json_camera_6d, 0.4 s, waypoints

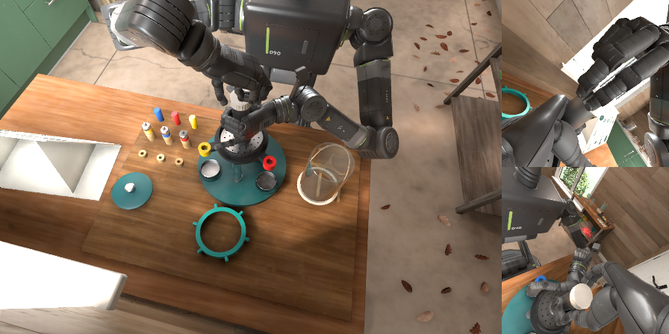R -22 -144 553, -1 45 89, 98 -17 10, 51, tips 14 13 124, 24 79 125, 6 80 125, -10 40 66, -21 39 60. L -81 -132 623, -94 -31 17, 35 -83 43, 42, tips 15 25 115, 20 -33 76, 6 -31 74, -8 -27 72, -29 -116 93. Base. Camera 755, 1 -45 -89
{"right": {"position": [-0.022, -0.144, 0.553], "rotation": [-0.196, -0.878, 0.437, 0.981, -0.171, 0.096], "gripper": 0.051, "thumb": [0.014, 0.013, 0.124], "index": [0.024, 0.079, 0.125], "middle": [0.006, 0.080, 0.125], "ring": [-0.010, 0.040, 0.066], "little": [-0.021, 0.039, 0.060]}, "left": {"position": [-0.081, -0.132, 0.623], "rotation": [-0.010, -0.466, -0.885, 0.350, -0.831, 0.433], "gripper": 0.042, "thumb": [0.015, 0.025, 0.115], "index": [0.020, -0.033, 0.076], "middle": [0.006, -0.031, 0.074], "ring": [-0.008, -0.027, 0.072], "little": [-0.029, -0.116, 0.093]}, "base": [0.000, 0.000, 0.000]}

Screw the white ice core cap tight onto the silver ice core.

{"right": {"position": [-0.023, -0.144, 0.555], "rotation": [-0.174, -0.882, 0.439, 0.985, -0.149, 0.090], "gripper": 0.050, "thumb": [0.015, 0.015, 0.124], "index": [0.024, 0.078, 0.125], "middle": [0.006, 0.078, 0.125], "ring": [-0.010, 0.041, 0.066], "little": [-0.021, 0.039, 0.060]}, "left": {"position": [-0.081, -0.132, 0.623], "rotation": [-0.012, -0.466, -0.885, 0.350, -0.831, 0.433], "gripper": 0.044, "thumb": [0.015, 0.026, 0.115], "index": [0.020, -0.035, 0.071], "middle": [0.007, -0.033, 0.067], "ring": [-0.009, -0.030, 0.065], "little": [-0.029, -0.116, 0.093]}, "base": [0.000, 0.000, 0.000]}
